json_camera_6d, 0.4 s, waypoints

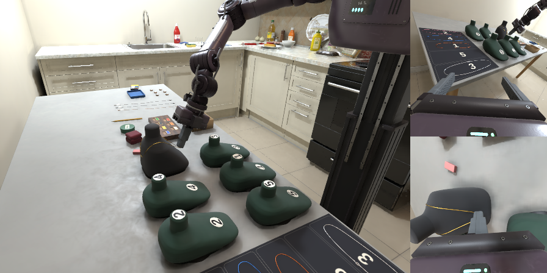R -82 24 819, -39 89 23, 78 19 59, 0. L 458 220 488, -91 19 38, 19 -62 76, 110. Camera 1247, 2 -89 -45
{"right": {"position": [-0.082, 0.024, 0.819], "rotation": [-0.488, -0.407, 0.772, 0.782, 0.189, 0.594], "gripper": 0.000}, "left": {"position": [0.458, 0.220, 0.488], "rotation": [-0.376, -0.766, -0.521, 0.195, -0.615, 0.764], "gripper": 0.110}}

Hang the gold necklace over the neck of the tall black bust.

{"right": {"position": [-0.082, 0.024, 0.819], "rotation": [-0.488, -0.406, 0.772, 0.782, 0.189, 0.594], "gripper": 0.020}, "left": {"position": [0.458, 0.220, 0.488], "rotation": [-0.375, -0.767, -0.521, 0.195, -0.614, 0.764], "gripper": 0.110}}
